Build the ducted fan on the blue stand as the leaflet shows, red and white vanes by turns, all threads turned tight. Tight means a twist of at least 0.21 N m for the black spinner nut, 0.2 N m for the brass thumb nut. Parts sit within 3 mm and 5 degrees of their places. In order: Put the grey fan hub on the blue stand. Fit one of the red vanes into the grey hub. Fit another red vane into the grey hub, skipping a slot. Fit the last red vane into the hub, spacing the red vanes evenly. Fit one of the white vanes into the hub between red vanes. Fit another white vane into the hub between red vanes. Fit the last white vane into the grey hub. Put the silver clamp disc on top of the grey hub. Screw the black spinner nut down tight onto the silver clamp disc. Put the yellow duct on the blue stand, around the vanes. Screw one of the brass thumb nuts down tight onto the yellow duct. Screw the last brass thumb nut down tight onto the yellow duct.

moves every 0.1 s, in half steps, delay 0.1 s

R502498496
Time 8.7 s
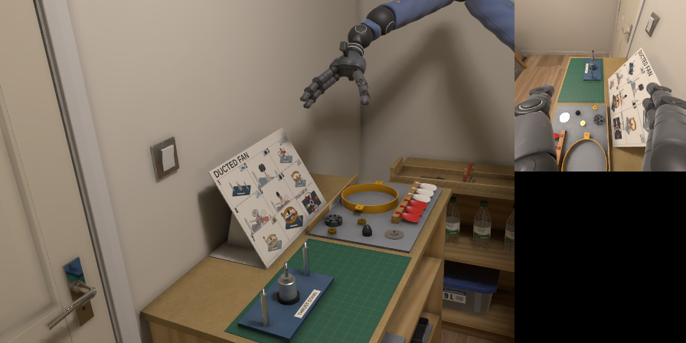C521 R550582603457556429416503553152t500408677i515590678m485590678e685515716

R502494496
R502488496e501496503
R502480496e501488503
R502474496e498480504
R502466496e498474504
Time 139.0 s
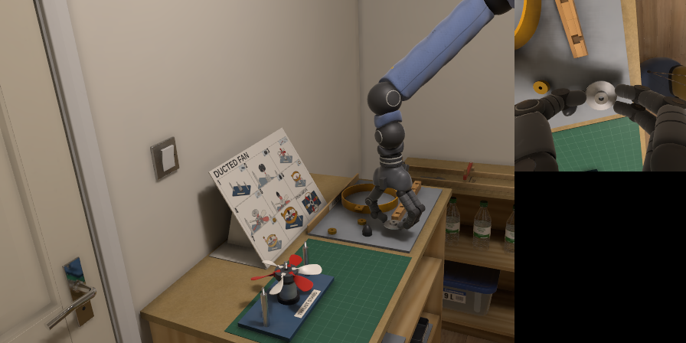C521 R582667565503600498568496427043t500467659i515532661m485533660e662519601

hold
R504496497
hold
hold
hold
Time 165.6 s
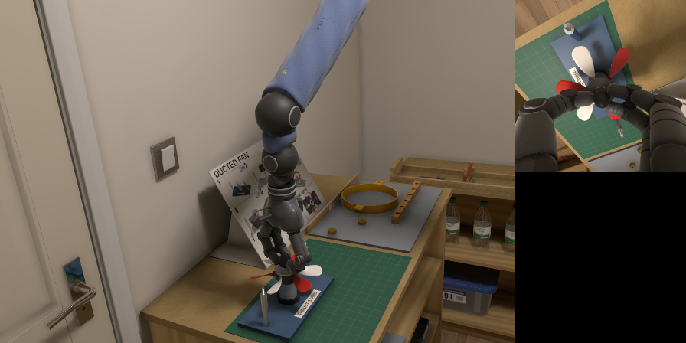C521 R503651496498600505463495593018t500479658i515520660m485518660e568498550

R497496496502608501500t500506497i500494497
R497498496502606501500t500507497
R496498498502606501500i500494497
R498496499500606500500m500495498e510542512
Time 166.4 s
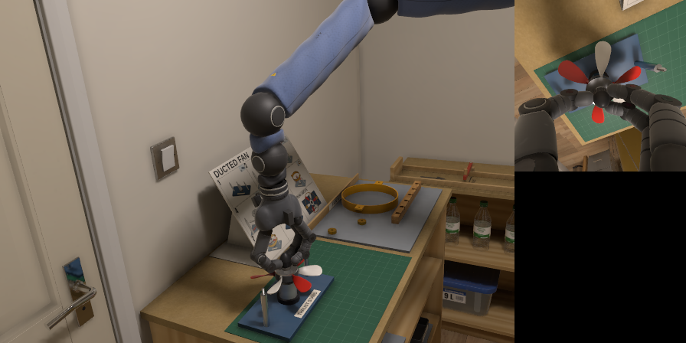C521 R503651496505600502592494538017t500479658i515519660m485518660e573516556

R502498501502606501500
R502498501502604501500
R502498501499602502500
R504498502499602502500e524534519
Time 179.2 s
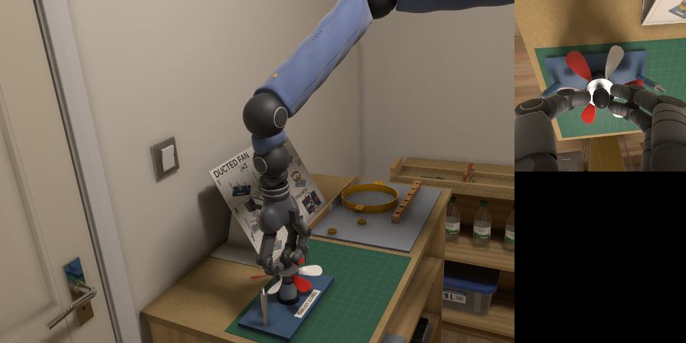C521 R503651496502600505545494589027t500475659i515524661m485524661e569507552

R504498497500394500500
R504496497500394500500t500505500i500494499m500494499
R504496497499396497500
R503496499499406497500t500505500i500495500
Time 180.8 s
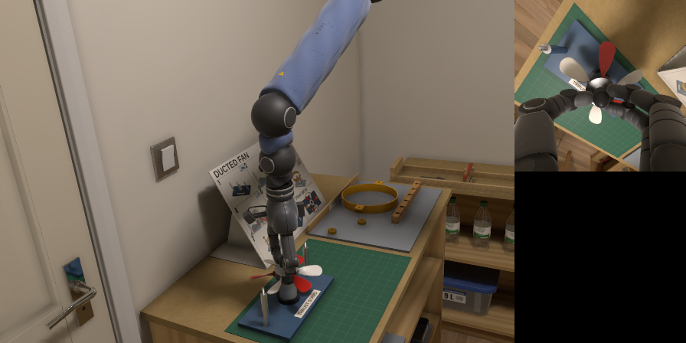C521 R503651496500600505504495600017t500479658i515519660m485518660e568502551

R497498496502606501500
R498498499502606501500i500494497
R498498499500606500500
R498496499500606500500
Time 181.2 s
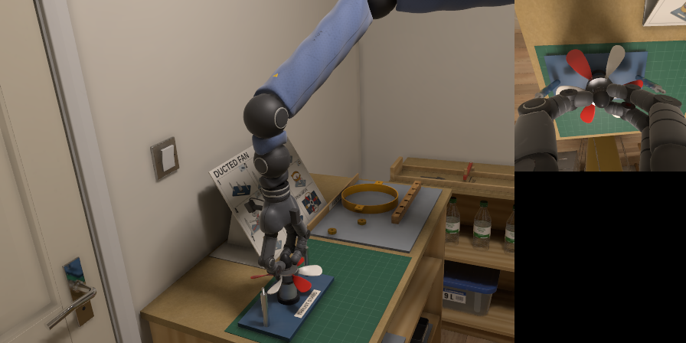C521 R503651496504600504567494574017t500479658i515519660m485518660e570510553

R500498500502604501500e514538512
R500498500502604501500
R500498500502606501500
R502498501501606503500
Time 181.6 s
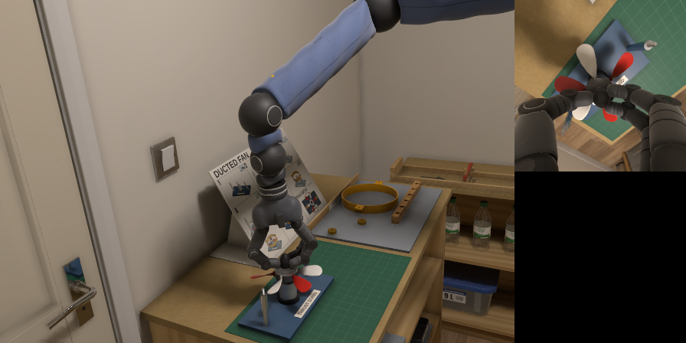C521 R503651496506600500600494497017t500479658i515519660m485518660e575520557

R502498501501604503500
R502498501502602501500e519536515
R502498501500600500500
R504498502500600500500
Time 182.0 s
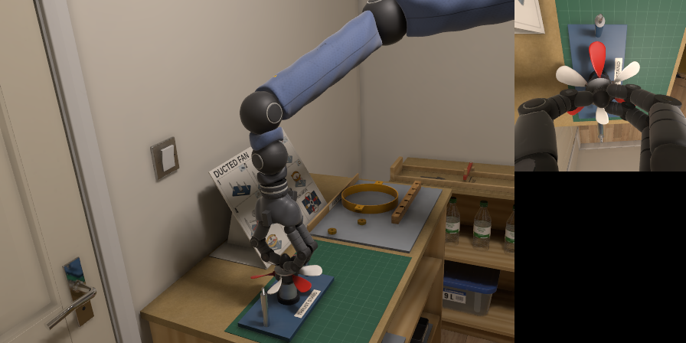C521 R503651496504600496571495429017t500479658i515519660m485518660e580528561

R504498500502602501500e522532514
R504498500502600501500
R505498498502600501500
R505498498500598500500
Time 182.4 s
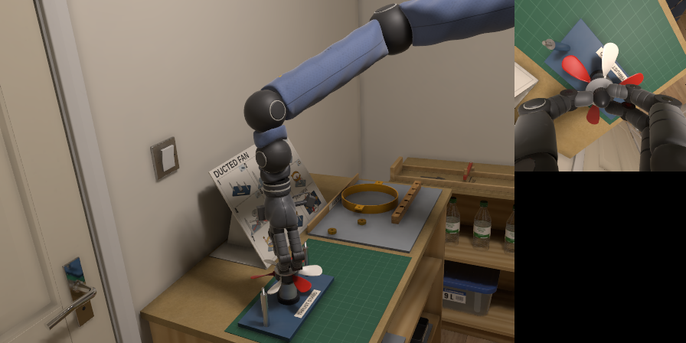C521 R503651497500600495504495400017t500479658i515519660m485518660e584535564

R505498498502598501500e515530506
R506498497502598501500
R505498496502596501500
R505498496500596500500e509524500
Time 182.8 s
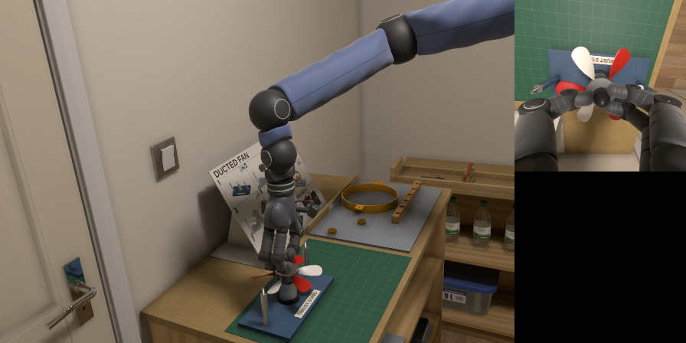C521 R503651497497600496437495422017t500479658i515519660m485518660e588541565

R505498496500596500500
R505498496502596501500
R503498495502596501500
R503498495502596501500e497520489
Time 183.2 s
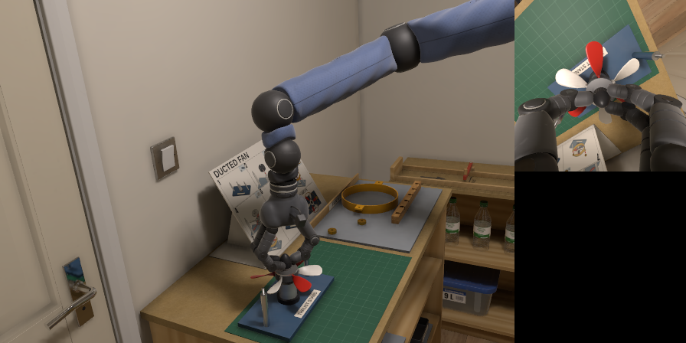C521 R503651497495600499402495482017t500479658i515519660m485518660e589546564

R503498495500596500500t500503499i500496498m500497499
R501498494500596500500t500501500i500499500m500499500
R501498494502590501500t500499500i500501500m500502500
R501498494502558501500t500497500i500503500m500503500
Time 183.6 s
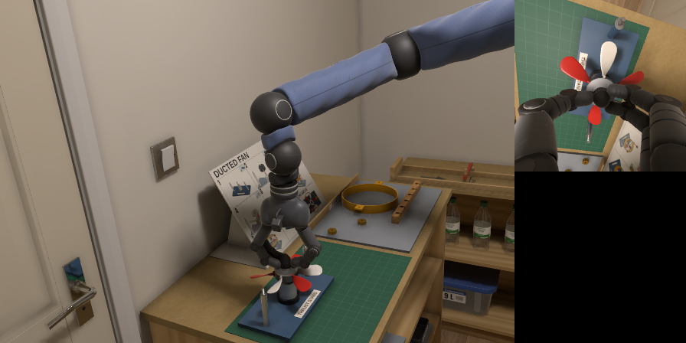C521 R504651496495600502409495542018t500478659i515520660m485518660e589549563

R500498496500522500500t500496500i500504500m500504500
Ri500504500
Ri500502500m500503500
R502498496500492500500
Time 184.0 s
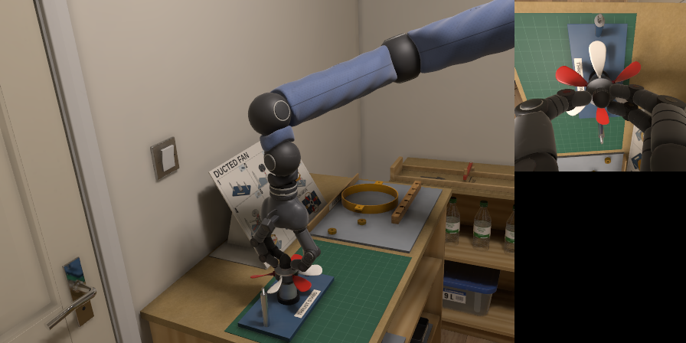C521 R503651496496600503418495557026t500475659i515524660m485522660e588551562

R502496496500460500500e500488504
R503496499500426500500
R502496501500408500500
R503498499500404500500
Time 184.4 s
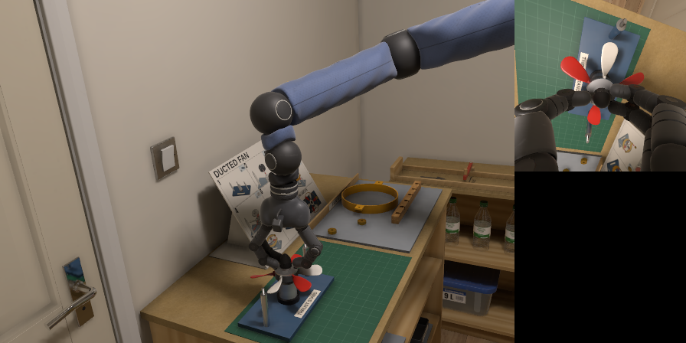C521 R504651496495600501403495524027t500474659i515524660m485524660e588548563

R500496500500402500500e500478509
R500496500500402500500
R500498500500404500500
R501496498498404499500e494476503
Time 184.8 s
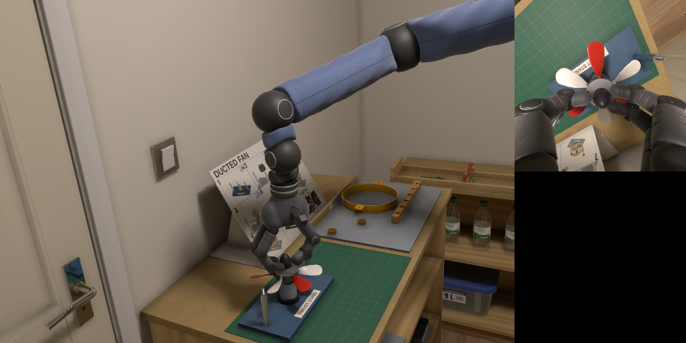C521 R503651497495600498416495447027t500474659i515524660m485524660e589543565

R501496498501404498500
R498496499500404500500
R499498497500404500500
R501498498500404500500e485472494
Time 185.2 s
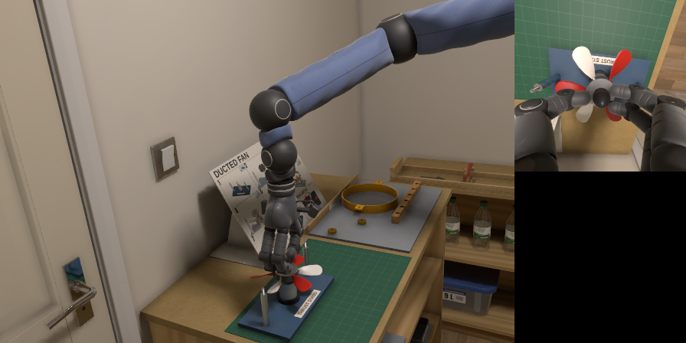C521 R503651497498600495462495408027t500474659i515524660m485524660e587539565

R499496497500402500500
R499496497501400498500
R500498496501398498500
R497496496498398499500
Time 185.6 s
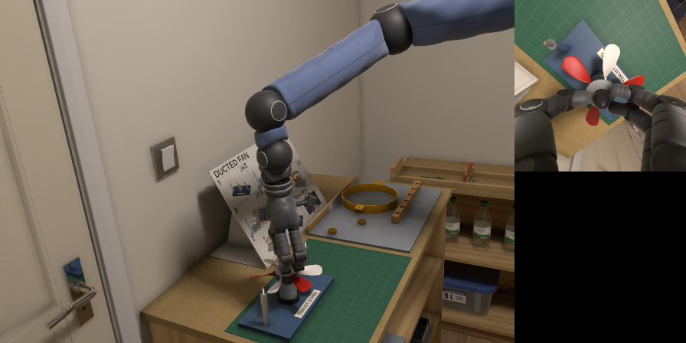C521 R503651497502600496542495410027t500474659i515524660m485524660e582531563

R499496497498400499500e473468482
R500496496500400500500
R500496496500400500500
R500498496500398500500
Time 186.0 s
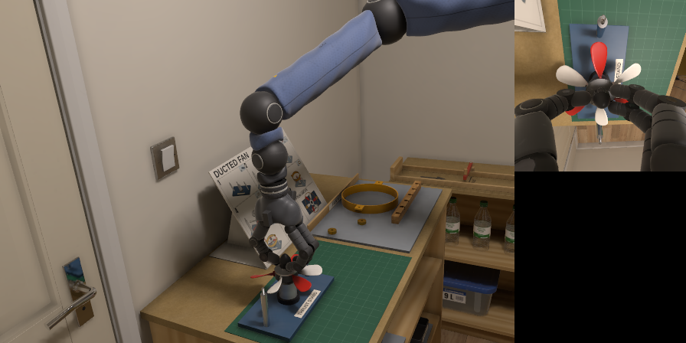C521 R503651497505600498592495462027t500474659i515524660m485524660e577524559

R500496496500396500500e476462481
R503496495500394500500
R503496495500394500500
R503498495500394500500
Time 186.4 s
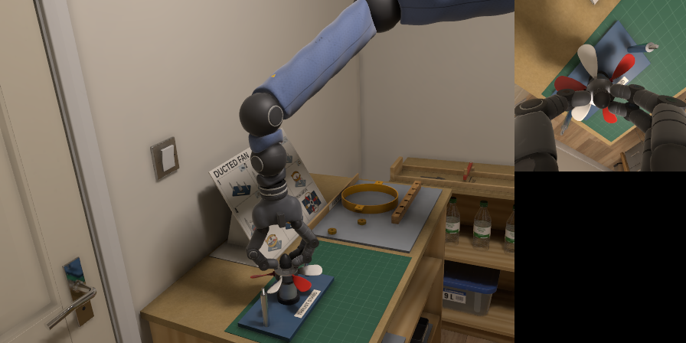C521 R503651496505600501596495528027t500474659i515524660m485524660e574518557

R502496496500396500500e479460480
R504498497500396500500
R502496496500394500500
R505498496500394500500
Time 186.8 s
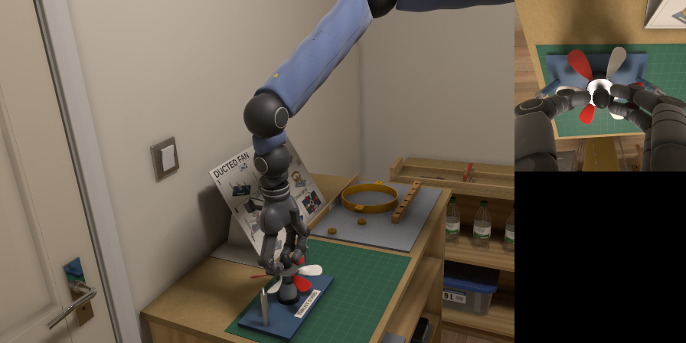C521 R503652496502600505540495592027t500474659i515524660m485524660e569507552

R503496499500396500500
R504498500500396500500t500506500i500495500m500495500
R504496497500394500500e491458486
R502496496500398500500t500505500i500495500m500495500
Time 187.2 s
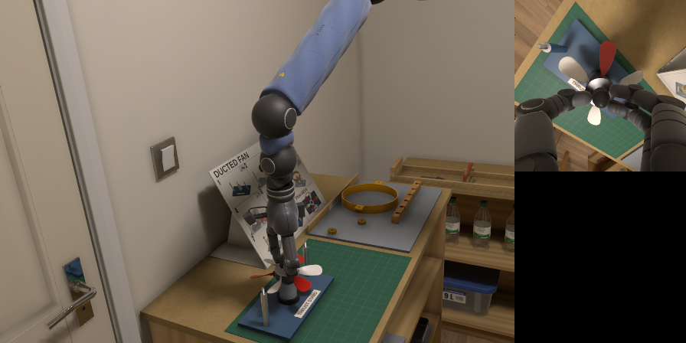C521 R503652496498600505464494593021t500478659i515521660m485520660e568499550

R502496496501434498500t500499500i500495500m500495500
R501496498500474500500t500501499i500498499m500498499
R501498498498496499500t500507495i500494496m500495496
Rt500513492i500490494m500491494
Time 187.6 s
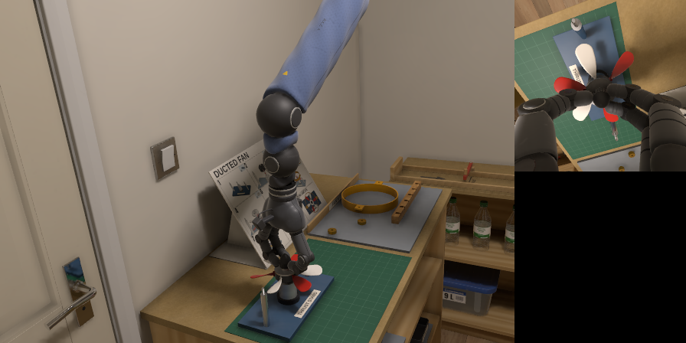C521 R503652496497600504438495578018t500478659i515519660m485518660e567495549

Rt500514492i500489494m500490495
R502494496500506500500i500488495
R500494496500538500500t500510495i500491496m500493497
R500496496502576501500
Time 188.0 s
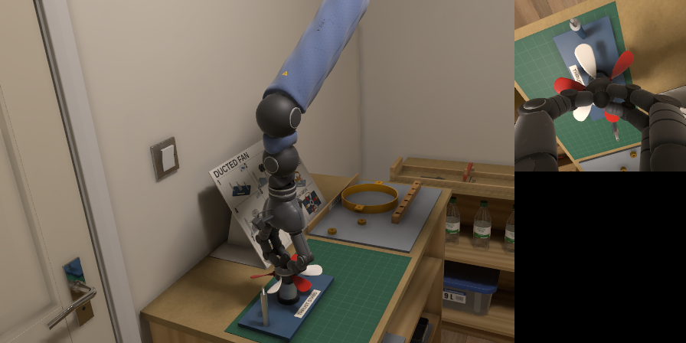C521 R503652496497600504442495581017t500479658i515519660m485518660e567495549

R499496497502600501500t500510495i500490495m500491496
R499496497500606500500t500512494i500489494m500490495
R499496497500606500500t500514492i500487493m500489494
R499496497502606501500e507542508
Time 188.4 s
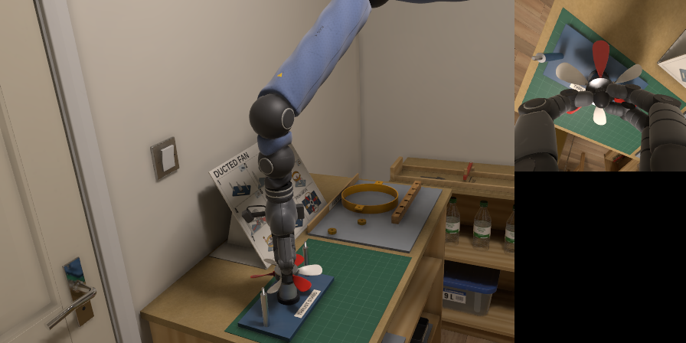C521 R503652496501600505510495599017t500479658i515519660m485518660e568503551

R498496499501608503500
R498496499499608502500
R498496499499606502500
R498496499500606500500e512540511
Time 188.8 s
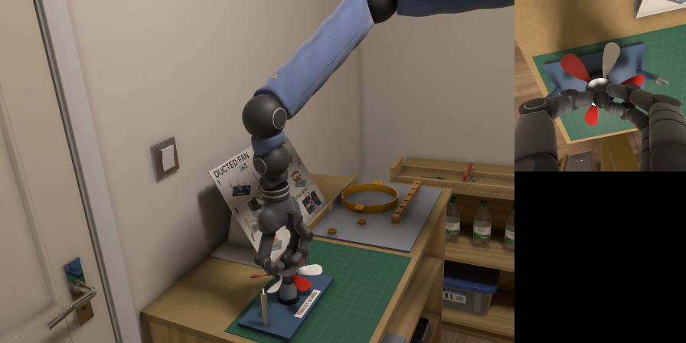C521 R503652496505600503583494555016t500479658i515519660m485518660e572515555

R500496500502608501500
R500496500501606503500
R502496501501604503500
R502496501499596502500
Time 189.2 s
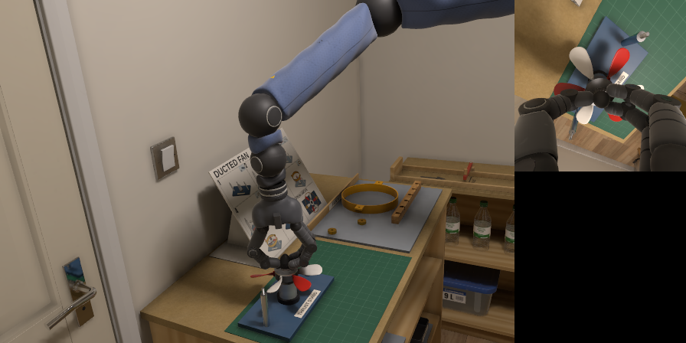C521 R503652496506600499598494481016t500479658i515519660m485518660e576523558

R502496501502586501500e518528514
R502496501502576501500
R502496501501574503500
R502496501501574503500e519518515
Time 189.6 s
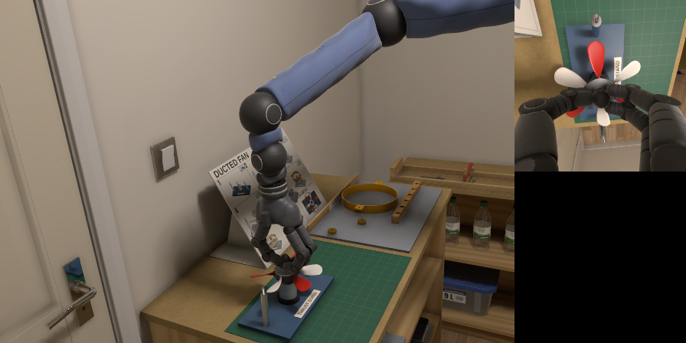C521 R503652496504600496571494429016t500479658i515519660m485518660e580529561

R504496500502574501500e509494509
R504496500502574501500e507492508
R503496499502574501500
R504496500502576501500
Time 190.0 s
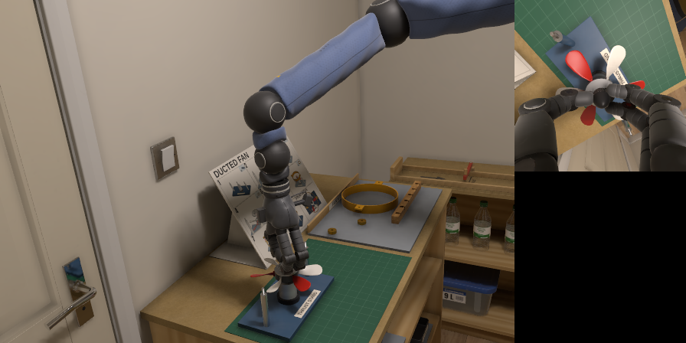C521 R503652497502600495531495405017t500479658i515519660m485518660e581528562

R504496497502576501500
R502496496502576501500
R499496497502576501500t500512494m500485493e509514505
R497496496502558501500e503494504
